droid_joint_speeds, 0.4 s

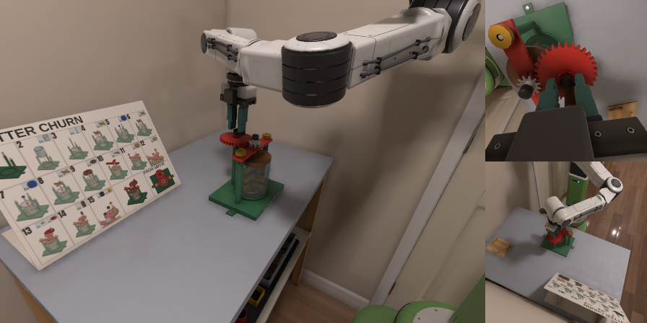R joints -72 76 89 105 -77 -95 -118, 737 131 225, 0 -1 -100, 100 -7 0, 26. Torso joints 580. Base. Camera 359 724 472, 45 -76 -46, -84 -53 6

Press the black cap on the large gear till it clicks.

[0.01, 0.01, -0.02, 0.00, -0.02, -0.02, 0.00, 1.00, 0.000, 0.000, 0.000, 0.000]
